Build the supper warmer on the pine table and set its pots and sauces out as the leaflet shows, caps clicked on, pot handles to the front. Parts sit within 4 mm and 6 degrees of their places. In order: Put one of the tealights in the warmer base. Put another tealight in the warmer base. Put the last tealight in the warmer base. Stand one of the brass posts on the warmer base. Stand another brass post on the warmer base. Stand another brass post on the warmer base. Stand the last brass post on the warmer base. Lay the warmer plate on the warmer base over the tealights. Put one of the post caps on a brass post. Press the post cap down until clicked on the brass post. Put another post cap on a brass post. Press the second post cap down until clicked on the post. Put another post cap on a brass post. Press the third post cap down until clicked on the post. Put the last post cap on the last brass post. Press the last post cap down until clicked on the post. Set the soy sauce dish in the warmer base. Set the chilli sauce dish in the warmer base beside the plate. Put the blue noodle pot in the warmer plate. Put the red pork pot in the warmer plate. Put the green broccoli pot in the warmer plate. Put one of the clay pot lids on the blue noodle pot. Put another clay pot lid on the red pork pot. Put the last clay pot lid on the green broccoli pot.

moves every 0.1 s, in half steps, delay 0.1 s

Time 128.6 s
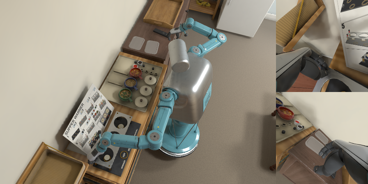C557 R583855620500600500406500533037t515521624i524573625m507573625e671829594 L438873359500600500576500565008t514467624i525446626m506441625e530820371

hold
L500502500
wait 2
Lt501488496i498505498m499507496
Lt500494498i499502499m500503498
Lt500501500i500499500m500499500
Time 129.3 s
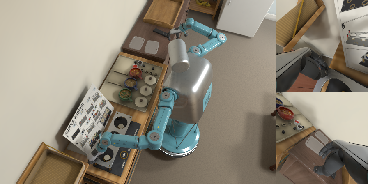C557 R583855620500600500406500533037t515521624i524573625m507573625e671829594 L438872358500600500576500565008t514467624i525446626m506441625e530820371

hold
Lt500502500i500498500m500498500
Lt500502500i500498500m500498500
Lt500504500i500496500m500496500
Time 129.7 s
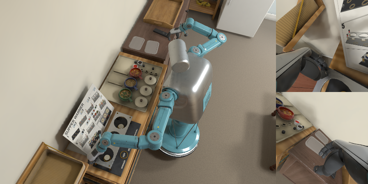C557 R583855620500600500406500533037t515521624i524573625m507573625e671829594 L438873359500600500576500565012t513469625i525445626m506439625e530820371

Lt501508500i500487500m500491500
Lt501506500m500493500
Lt501503500i499491500
hold
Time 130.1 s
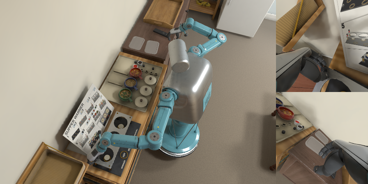C557 R583855620500600500406500533037t515521624i524573625m507573625e671829594 L438873359500600500576500565027t514475625i525435626m506432625e530820371

Lt501500500
hold
L500494500
L500486500
L500480500
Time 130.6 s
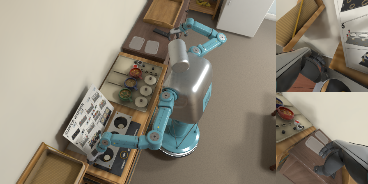C557 R583855620500600500406500533037t515521624i524573625m507573625e671829594 L438873359500600500576500565030t515476625i524431626m506431625e530820371

L498478499
L495480496
L492486490
L485492484
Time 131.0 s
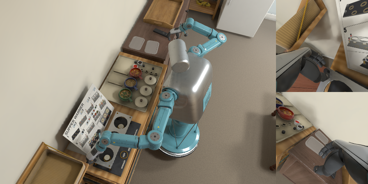C557 R583855620500600500406500533037t515521624i524573625m507573625e671829594 L437869358500600500576500565030t515476625i524431626m506431625e530820371

L482498483
L483504484
L490508489
L496510494
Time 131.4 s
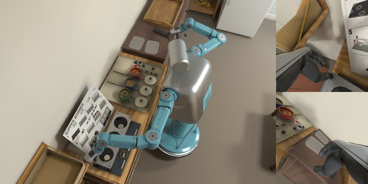C557 R583855620500600500406500533037t515521624i524573625m507573625e671829594 L434867355500600500576500565030t515476625i524431626m506431625e526821372

L499514497
L498518499
L501526498
L501532498
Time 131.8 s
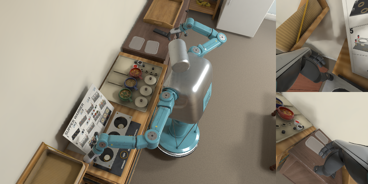C557 R583855620500600500406500533037t515521624i524573625m507573625e671829594 L434869354500600500576500565030t515475624i524431626m506431625e526821372

L501538498
L499540497
hold
L497528497
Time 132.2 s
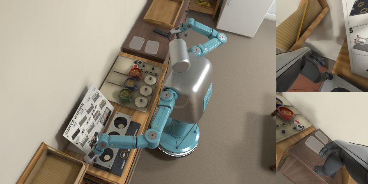C557 R583856621500600500406500533037t515521624i524573625m507573625e671829594 L434869355499600501576500565028t515474623i524431626m506431625e526821372

L497514497t501503502
L497496497
L499478497
L500474500t500502501
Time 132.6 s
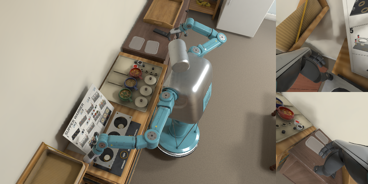C557 R583855620500600500406500533037t515521624i524573625m507573625e671829594 L434869354501600501576499565029t515475625i524431626m506431625e525821372

Lt500500499
Lt500499499
hold
hold
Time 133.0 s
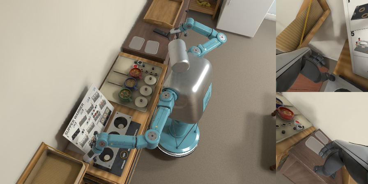C557 R583855620500600500406500533037t515521624i524573625m507573625e671829594 L434866354500600500576500565030t516476624i524431626m506431625e526820372

L505492513500504500500t500503500i500496500m500496500
L509488533500508500500t500507500i500492500m500493500
L517490563500516500500m500493500
L522498590500522500500e524500491
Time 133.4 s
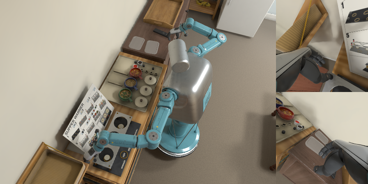C557 R583855620500600500406500533037t515521624i524573625m507573625e671829594 L435864359500600500578500562039t515480624i524426626m506426625e527820372

L531504614500528500500e528500491
L534506630503532499500e520498494
L537506638501534498500e511502496
L537506638501534498500
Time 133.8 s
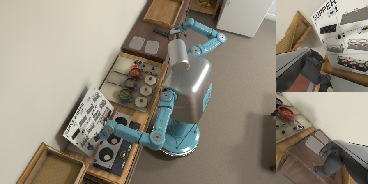C557 R583855620500600500406500533037t515521624i524573625m507573625e671830594 L441864383500600499589501545044t515482624i524423626m506423625e532819370

L537506638503534499500
L536508640503534499500
L536506640501534498500
L536506640501534498500
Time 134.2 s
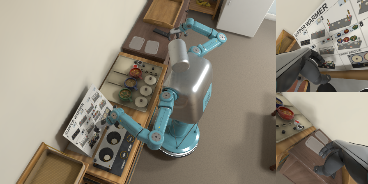C557 R583855620500600500406500533037t515521624i524573625m507573625e671829594 L448866412499600500598501522044t515482624i524423626m506423625e531820370

L537506638501534498500
L536506638503534499500
L536506638503534499500
L537506638501534498500
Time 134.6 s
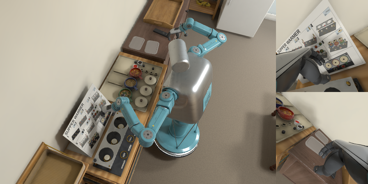C557 R583855620500600500406500533037t515521624i524573625m507573625e671829594 L456867441500600500600500498044t515482624i524423626m506423625e519821375

L537506638500532500500
L537506638500532500500e408522579
L543506637500534500500
L549504633500534500500
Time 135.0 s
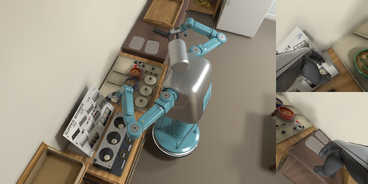C557 R583855620500600500406500533037t515521624i524573625m507573625e671829594 L463868469500600500597500474044t515482624i524423626m506423625e500826388

L560506627503534499500
L568506624503534499500e442514606
L578506618500534500500e449510611
L587504613500534500500e459510618
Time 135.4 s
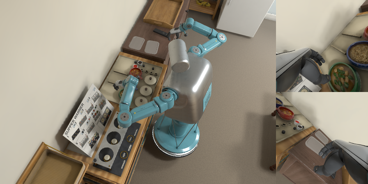C557 R583855620500600500406500533037t515521624i524573625m507573625e671829594 L476869496500600500587500452044t515482624i524423626m506423625e485830409

L593506609500534500500e469512620
L594504605503534499500e480508623
L595506604503534499500e491508624
L595506604500534500500e502508629
